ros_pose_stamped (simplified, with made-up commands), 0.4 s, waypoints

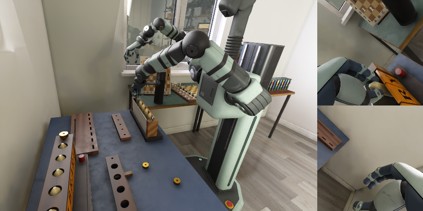R 473 -350 290, 0 0 -100, 100 1 0, 33, tips 13 16 105, 20 62 106, 6 62 105, -8 33 56. L 447 -168 111, 1 1 -100, -13 99 1, 11, tips 14 -27 105, 20 -51 105, 5 -50 105, -8 -34 54. Base. Camera 562 669 463, -25 -88 -41, -97 23 10
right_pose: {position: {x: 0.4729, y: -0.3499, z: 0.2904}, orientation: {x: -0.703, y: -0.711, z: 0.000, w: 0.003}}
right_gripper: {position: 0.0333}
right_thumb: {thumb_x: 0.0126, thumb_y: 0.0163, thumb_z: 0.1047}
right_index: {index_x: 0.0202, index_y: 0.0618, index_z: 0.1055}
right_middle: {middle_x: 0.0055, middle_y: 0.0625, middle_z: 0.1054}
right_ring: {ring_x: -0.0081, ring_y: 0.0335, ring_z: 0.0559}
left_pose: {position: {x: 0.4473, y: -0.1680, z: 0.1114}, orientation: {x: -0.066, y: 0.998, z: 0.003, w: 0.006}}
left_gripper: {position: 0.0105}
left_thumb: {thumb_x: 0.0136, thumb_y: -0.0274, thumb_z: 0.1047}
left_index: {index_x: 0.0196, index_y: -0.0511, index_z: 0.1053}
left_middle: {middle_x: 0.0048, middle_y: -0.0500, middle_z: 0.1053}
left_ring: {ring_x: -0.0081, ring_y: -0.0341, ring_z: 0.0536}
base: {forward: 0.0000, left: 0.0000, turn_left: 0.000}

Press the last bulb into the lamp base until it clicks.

right_pose: {position: {x: 0.4732, y: -0.3497, z: 0.2906}, orientation: {x: -0.703, y: -0.711, z: 0.001, w: 0.003}}
right_gripper: {position: 0.0331}
right_thumb: {thumb_x: 0.0128, thumb_y: 0.0159, thumb_z: 0.1043}
right_index: {index_x: 0.0197, index_y: 0.0620, index_z: 0.1055}
right_middle: {middle_x: 0.0051, middle_y: 0.0625, middle_z: 0.1053}
right_ring: {ring_x: -0.0081, ring_y: 0.0335, ring_z: 0.0562}
left_pose: {position: {x: 0.4469, y: -0.1648, z: 0.0958}, orientation: {x: -0.066, y: 0.998, z: 0.006, w: 0.004}}
left_gripper: {position: 0.0000}
left_thumb: {thumb_x: 0.0158, thumb_y: -0.0557, thumb_z: 0.0916}
left_index: {index_x: 0.0177, index_y: -0.0383, index_z: 0.1005}
left_middle: {middle_x: 0.0047, middle_y: -0.0364, middle_z: 0.0985}
left_ring: {ring_x: -0.0081, ring_y: -0.0341, ring_z: 0.0507}
base: {forward: -0.0001, left: 0.0000, turn_left: 0.000}
